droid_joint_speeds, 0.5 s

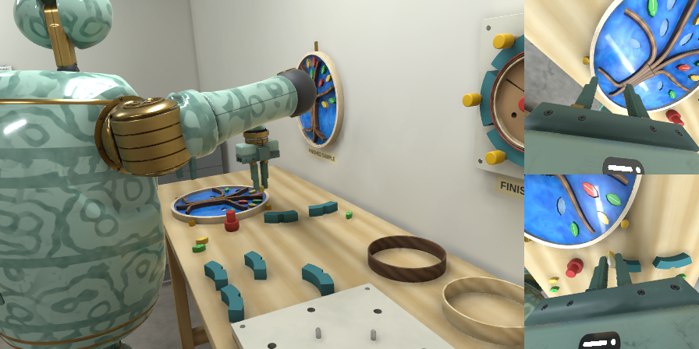R joints 105 11 -105 78 -108 94 -31, 525 -33 94, 0 -1 -100, 92 -39 0, 15. L joints 74 45 -61 105 124 -131 -70, 483 235 103, 2 0 -100, 15 -99 1, 48. Torso joints 325. Base. Camera -279 -763 416, 72 64 -26, 65 -76 -8

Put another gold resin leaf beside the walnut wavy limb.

[-0.21, -0.59, 0.06, -0.44, -0.11, 0.00, 1.09, 1.00, -0.22, 0.44, 0.12, 0.80, 0.10, 0.07, -0.42, 0.57, 0.000, 0.000, 0.000, 0.000]
